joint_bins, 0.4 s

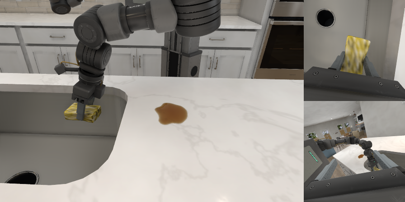R joints 58 44 -33 115 -49 32 -96, 468 -98 1247, -9 99 -7, 99 8 -9, 110. L joints 75 34 -92 92 -62 -12 -89, 564 176 862, 16 -27 -95, -80 -60 3, 53. Torso joints 778. Camera 771 721 1216, -58 -64 -50, -74 67 1

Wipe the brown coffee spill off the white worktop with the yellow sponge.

128 128 128 128 128 128 128 255 145 145 141 168 99 121 199 116 128
